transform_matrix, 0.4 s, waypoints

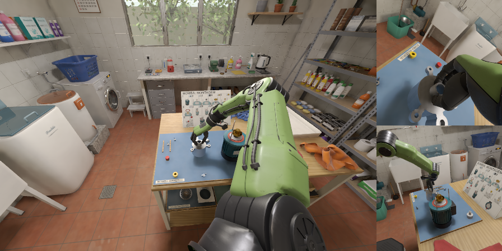R 430 -501 148, 0 1 -100, 63 78 0, 22, tips 15 30 124, 24 67 125, 5 67 125, -10 42 56. Base. Head -47 38. Camera 110 -64 702, 54 -57 -62, -73 -69 0
matrix: -0.779 0.627 -0.002 0.430 0.627 0.779 0.005 -0.501 0.005 0.003 -1.000 0.148; gripper: 0.022; thumb: 0.015 0.030 0.124; index: 0.024 0.067 0.125; middle: 0.005 0.067 0.125; ring: -0.010 0.042 0.056
base: 0.000 0.000 0.000
head: -0.813 0.668

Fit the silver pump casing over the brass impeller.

matrix: -0.757 0.653 0.030 0.435 0.654 0.756 0.022 -0.504 -0.008 0.036 -0.999 0.158; gripper: 0.007; thumb: 0.017 0.052 0.116; index: 0.022 0.058 0.123; middle: 0.005 0.057 0.121
head: -0.810 0.669
